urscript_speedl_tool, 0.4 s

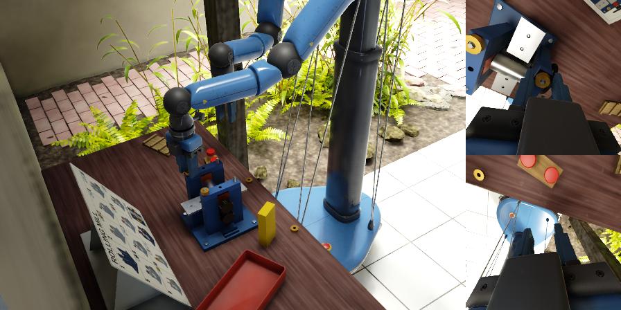R -78 814 1316, 0 100 0, -86 0 52, 35. L -182 802 1021, 0 100 -1, -77 0 63, 30. Base. Camera 1778, -4 60 80, 100 7 0

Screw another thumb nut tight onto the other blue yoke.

speedl(in_tool([0.000, 0.000, 0.000, 0.00, 0.00, 0.00]), a=5) # right
rq_move(161) # right
speedl(in_tool([0.000, 0.000, 0.001, -0.02, 0.00, -0.21]), a=5) # left
rq_move(189) # left
set_base([0.000, 0.000, 0.000])
